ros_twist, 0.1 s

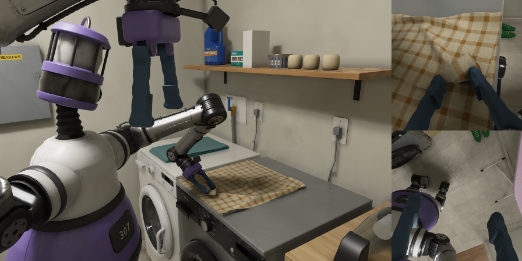R 409 -260 508, 0 0 -100, 0 -100 0, 100. L 312 442 28, 74 -27 -62, -34 -94 0, 36. Camera 563 -624 582, -26 93 -26, 97 26 -3

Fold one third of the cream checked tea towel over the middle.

right_twist: {linear: {x: 0.000, y: 0.000, z: 0.000}, angular: {x: 0.00, y: 0.00, z: 0.00}}
right_gripper: {position: 0.100}
left_twist: {linear: {x: -0.062, y: 0.050, z: 0.054}, angular: {x: 0.09, y: 0.32, z: 0.09}}
left_gripper: {position: 0.036}
